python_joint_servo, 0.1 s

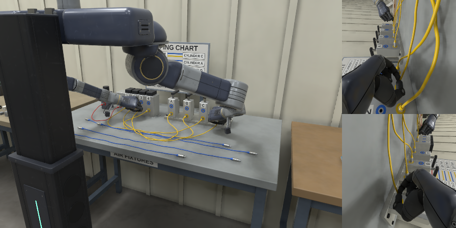R joints 44 68 -103 40 -24 40 24, 684 -285 887, 76 1 -64, -1 100 1, 0, tips 19 39 105, 20 51 107, 7 45 63, -10 41 57, -22 42 52. L joints 40 64 -104 44 -10 36 19, 683 193 888, 77 -14 -63, 1 98 -21, 0, tips 18 -38 105, 20 -51 107, 6 -44 64, -9 -41 57, -21 -41 52. Torso joints 646. Base. Camera -538 -563 1366, 86 39 -33, 41 -91 0
right.servo_j([0.773, 1.183, -1.803, 0.702, -0.417, 0.704, 0.413])
right.gripper.move(0.000)
right.move_thumb(0.019, 0.039, 0.105)
right.move_index(0.020, 0.051, 0.107)
right.move_middle(0.007, 0.045, 0.063)
right.move_ring(-0.010, 0.041, 0.057)
right.move_little(-0.022, 0.042, 0.052)
left.servo_j([0.697, 1.124, -1.816, 0.769, -0.167, 0.630, 0.335])
left.gripper.move(0.000)
left.move_thumb(0.018, -0.038, 0.105)
left.move_index(0.020, -0.051, 0.107)
left.move_middle(0.006, -0.044, 0.064)
left.move_ring(-0.009, -0.041, 0.057)
left.move_little(-0.021, -0.041, 0.052)
torso.move(0.646)
base.move(0.000, 0.000, 0.000)

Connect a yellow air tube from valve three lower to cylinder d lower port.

right.servo_j([0.753, 1.183, -1.793, 0.670, -0.411, 0.711, 0.408])
right.move_thumb(0.018, 0.040, 0.103)
right.move_index(0.019, 0.054, 0.104)
right.move_middle(0.007, 0.044, 0.068)
right.move_ring(-0.010, 0.040, 0.061)
right.move_little(-0.021, 0.040, 0.055)
left.servo_j([0.679, 1.126, -1.809, 0.740, -0.162, 0.637, 0.336])
left.move_thumb(0.018, -0.040, 0.103)
left.move_index(0.019, -0.054, 0.104)
left.move_middle(0.006, -0.044, 0.069)
left.move_ring(-0.010, -0.041, 0.061)
left.move_little(-0.020, -0.039, 0.057)
